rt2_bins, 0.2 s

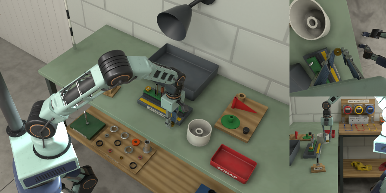R 558 -24 871, 1 1 -100, -91 -41 -1, 28. Base. Camera 45 -849 2025, 29 64 -71, 91 -42 -1

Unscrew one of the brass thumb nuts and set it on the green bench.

0 128 128 109 127 128 77 214 128 128 128
